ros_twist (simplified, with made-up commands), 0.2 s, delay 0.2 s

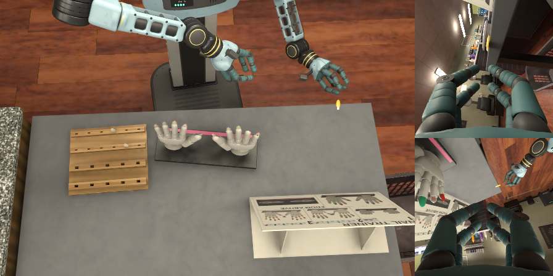R 369 114 277, 26 66 -70, -82 54 20, 10, tips 19 -13 131, 19 13 131, -19 12 131, -19 -13 131. L 331 486 1, 86 51 8, 11 -3 -99, 14, tips 19 15 131, 19 -15 131, -19 -15 131, -19 15 131. Base. Camera 994 -103 1445, -35 6 -93, 16 99 0

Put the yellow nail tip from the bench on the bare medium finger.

right_twist: {linear: {x: 0.000, y: 0.000, z: 0.000}, angular: {x: 0.00, y: 0.00, z: 0.00}}
right_gripper: {position: 0.010}
right_thumb: {thumb_x: 0.000, thumb_y: 0.000, thumb_z: 0.000}
right_index: {index_x: 0.000, index_y: 0.000, index_z: 0.000}
right_middle: {middle_x: 0.000, middle_y: 0.000, middle_z: 0.000}
right_ring: {ring_x: 0.000, ring_y: 0.000, ring_z: 0.000}
left_twist: {linear: {x: 0.055, y: -0.019, z: -0.002}, angular: {x: 0.00, y: 0.00, z: 0.00}}
left_gripper: {position: 0.014}
left_thumb: {thumb_x: 0.000, thumb_y: 0.000, thumb_z: 0.000}
left_index: {index_x: 0.000, index_y: 0.000, index_z: 0.000}
left_middle: {middle_x: 0.000, middle_y: 0.000, middle_z: 0.000}
left_ring: {ring_x: 0.000, ring_y: 0.000, ring_z: 0.000}
cmd_vel: {linear: {x: 0.000, y: 0.000}, angular: {z: 0.00}}
